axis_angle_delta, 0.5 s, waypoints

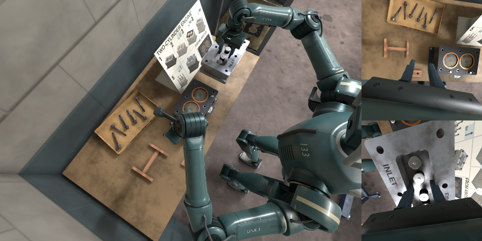R 529 -235 238, -1 3 -100, 100 -1 -1, 41. L 533 204 283, 34 -5 -94, -16 -99 0, 34. Base. Camera 417 339 898, 17 -27 -95, -86 -52 -1

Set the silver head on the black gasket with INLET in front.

right position: 0.3 9.0 3.5; rotation: 0.00 -0.73 0.68 0.7; gripper: 6.4
left position: -0.2 0.1 0.1; rotation: -0.55 -0.83 -0.04 0.2
